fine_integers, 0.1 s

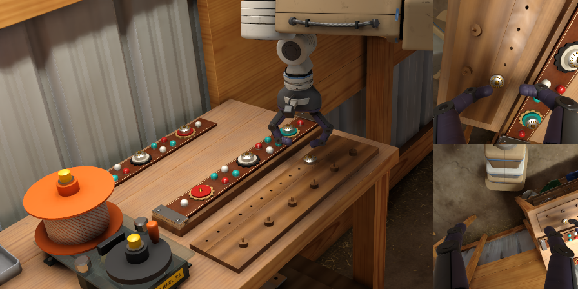R 284 16 303, 0 0 -100, 0 100 0, 126, tips 0 -74 146, 0 74 147. L 384 360 53, 0 1 -100, 67 75 1, 38, tips 0 28 130, 0 -27 131. Base. Camera -618 887 717, 83 -28 -49, -37 -92 -11
28437,1609,30308,-4,-31388,40,12610,0,-7438,14612,0,7363,14674,38357,36005,5265,-11165,-29321,-132,3840,0,2792,12996,0,-2708,13056,0,0,0

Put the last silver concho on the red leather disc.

28441,1631,30336,1,-31397,40,12610,0,-7436,14613,0,7361,14675,37707,34320,4734,-6072,-30796,41,3835,0,2786,12997,0,-2768,13061,-1,0,1
